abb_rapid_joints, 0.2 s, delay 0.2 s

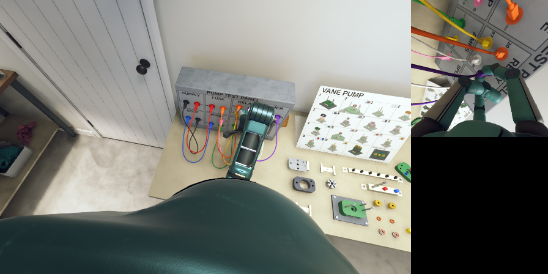R joints 3 16 108 2 -112 -9, 580 -3 1069, 78 9 -62, 62 7 79, 21, tips 0 30 106, 12 7 150, -10 6 148. Torso joints 836. Base. Head 18 61. Camera 93 21 1713, 47 15 -87, 32 -95 0
MoveAbsJ [3.2,15.9,107.9,2.4,-112.2,-8.8], vmax, fine, tool0;
g_MoveTo 20.6;
Set_thumb [0.0,29.7,106.4];
Set_index [12.5,7.2,149.8];
Set_middle [-10.1,5.8,147.9];
Set_torso [835.7];
Set_base [0.0,0.0,0.0];
Set_head [18.4,60.5];

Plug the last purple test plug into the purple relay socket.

MoveAbsJ [2.9,17.7,104.9,2.3,-111.1,-8.6], vmax, fine, tool0;
g_MoveTo 5.7;
Set_thumb [0.0,29.6,105.7];
Set_index [-4.5,-2.5,138.7];
Set_middle [5.8,-3.5,137.1];
Set_head [18.3,60.5];
